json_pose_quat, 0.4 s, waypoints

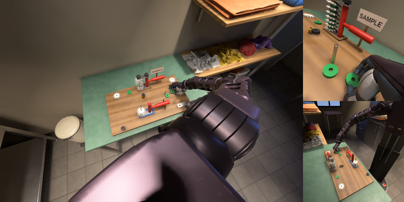R 348 -450 21, 2 34 -94, 100 -6 0, 15, tips 14 20 91, 14 58 92, 5 37 63, -8 33 55, -18 33 50. Base. Head -39 62. Camera 100 -45 712, 37 -30 -88, -64 -77 0
{"arm": {"position": [0.348, -0.450, 0.021], "rotation": [0.117, -0.718, -0.674, -0.126], "gripper": 0.015, "thumb": [0.014, 0.020, 0.091], "index": [0.014, 0.058, 0.092], "middle": [0.005, 0.037, 0.063], "ring": [-0.008, 0.033, 0.055], "little": [-0.018, 0.033, 0.050]}, "base": [0.000, 0.000, 0.000], "head": [-0.688, 1.075]}

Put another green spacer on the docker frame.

{"arm": {"position": [0.348, -0.449, 0.020], "gripper": 0.012, "thumb": [0.014, 0.021, 0.089], "index": [0.015, 0.053, 0.089], "middle": [0.005, 0.037, 0.060], "ring": [-0.008, 0.033, 0.053], "little": [-0.017, 0.033, 0.048]}}
